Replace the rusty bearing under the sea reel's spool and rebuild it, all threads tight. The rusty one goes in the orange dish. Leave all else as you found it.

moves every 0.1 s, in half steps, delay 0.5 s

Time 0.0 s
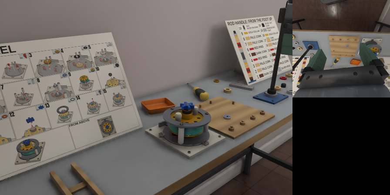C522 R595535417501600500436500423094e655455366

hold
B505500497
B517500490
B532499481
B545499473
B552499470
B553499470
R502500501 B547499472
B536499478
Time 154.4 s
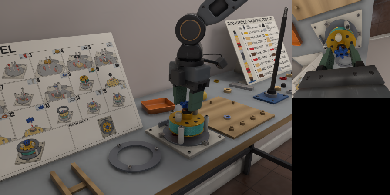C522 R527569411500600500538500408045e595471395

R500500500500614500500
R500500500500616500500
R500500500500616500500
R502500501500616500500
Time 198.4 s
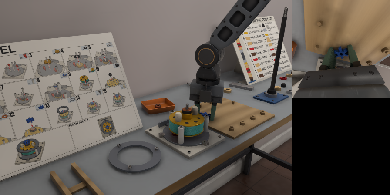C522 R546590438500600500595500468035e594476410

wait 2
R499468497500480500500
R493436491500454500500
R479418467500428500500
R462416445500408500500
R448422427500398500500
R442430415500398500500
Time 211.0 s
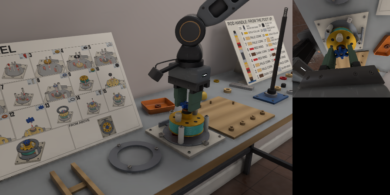C522 R527570411500600500453500588035e594471395

hold
R502500501500500500510
hold
hold
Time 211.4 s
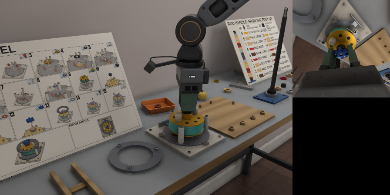C522 R527570411500600500503500600035e594471395

hold
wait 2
R500500500500472500500
R500500500500426500500
R500500500500396500500
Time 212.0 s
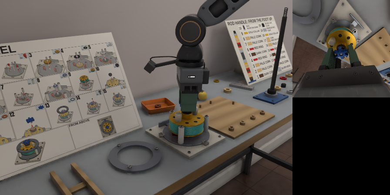C522 R527570411500600500503500600045e594471395

R500498500500386500500
R500498500500384500500
R500500500502386501500
R500500500502386501500
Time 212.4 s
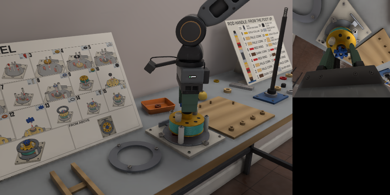C522 R527570411500600500495500600045e594471395

R500500500500384500500
R500500500500384500500
R500500500500384500500
R500500500500384500500
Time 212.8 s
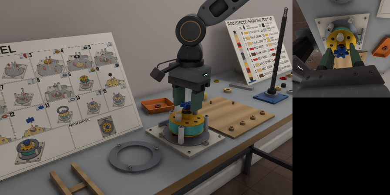C522 R527570411500600500417500556045e594471395

R500500500500386500500
R500500500500386500500
R500500500500384500500
R499500502502384501500
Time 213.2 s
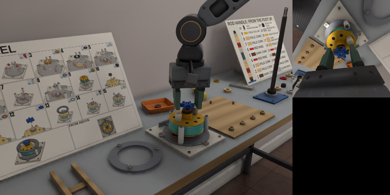C522 R527570411500600500404500472045e595471395

R500500500502386501500
R500500500501386498500
R500500500501384498500
R500500500500384500500
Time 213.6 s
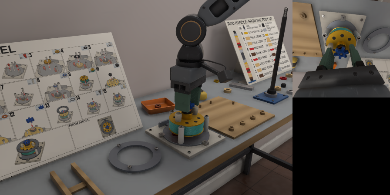C522 R527570411500600500450500413045e595471395

R500498500499384502500
R500500500500384500500
R502500501502386501500
R500500500502386501500
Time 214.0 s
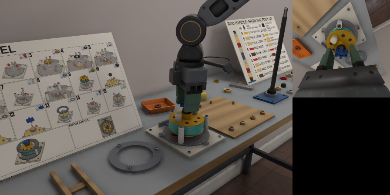C522 R527570411500600500534500406045e594471395

R500500500500384500500
R500500500500410500460
R500500500500458500460
R500500500500490500460
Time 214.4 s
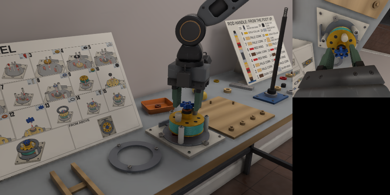C522 R527570411500600500597500476045e594471395

R500500500
hold
R502500501500500500464
hold
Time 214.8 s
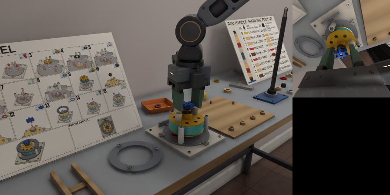C522 R527570411500600500590500543045e594471395

hold
R502500501500526500500
R500500500500572500500
R500500500500604500500
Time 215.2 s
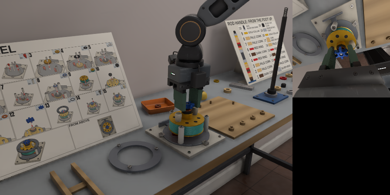C522 R527570411500600500588500548035e594471395

R500500500500614500500
R500500500500616500500
R500500500500616500500
R500500500500616500500
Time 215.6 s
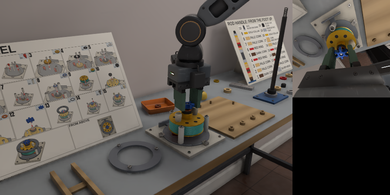C522 R527570411500600500597500525035e594471395

R500500500499616502500
R500500500499616502500
R500500500500616500500
R500500500499616502500
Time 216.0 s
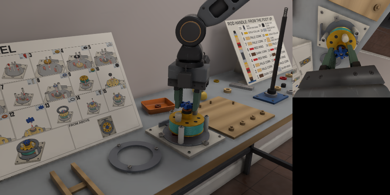C522 R527570411500600500587500451035e594471395

R500500500499616502500
R500500500498616499500
R499500502497614501500
R499500502499614502500
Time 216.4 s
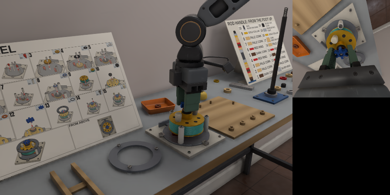C522 R527570411500600500518500402035e594471394

R499500502499616502500
R500500500499616502500
R500500500499616502500
R500500500499616502500
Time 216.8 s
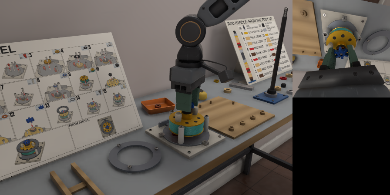C522 R527570411500600500429500430035e594471395

R501500503499616502500
R501500503499616502500
R501500503499616502500
R502500501499614502500
